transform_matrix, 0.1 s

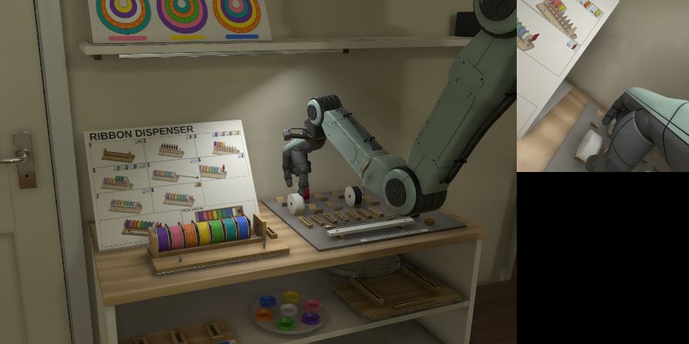R 710 -129 89, 0 0 -100, 95 -32 0, 41, tips 19 15 149, 19 97 150, 8 53 89, -13 48 79. Base. Camera -320 851 542, 74 -61 -28, -64 -77 0
matrix: 0.321 0.947 -0.001 0.710 0.947 -0.321 -0.003 -0.129 -0.003 0.000 -1.000 0.089; gripper: 0.041; thumb: 0.019 0.015 0.149; index: 0.019 0.097 0.150; middle: 0.008 0.053 0.089; ring: -0.013 0.048 0.079
base: 0.000 0.000 0.000

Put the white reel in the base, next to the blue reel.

matrix: 0.322 0.947 -0.002 0.709 0.947 -0.322 -0.003 -0.129 -0.003 -0.001 -1.000 0.071; gripper: 0.040; middle: 0.008 0.053 0.090
base: 0.000 0.000 -0.001
